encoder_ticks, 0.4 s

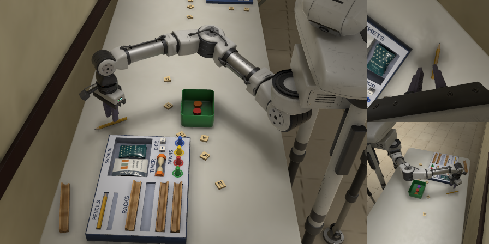R joints 53 101 -92 83 102 -90 -22, 811 -116 65, 0 0 -100, 78 -62 0, 25. Torso joints 473. Base. Camera 532 954 1056, 2 -73 -69, -100 -3 1
2655,3202,1004,2989,3205,1030,1795,25,473,0,0,2048

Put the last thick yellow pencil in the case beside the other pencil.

2645,3199,984,2949,3202,1038,1963,25,473,0,0,2048
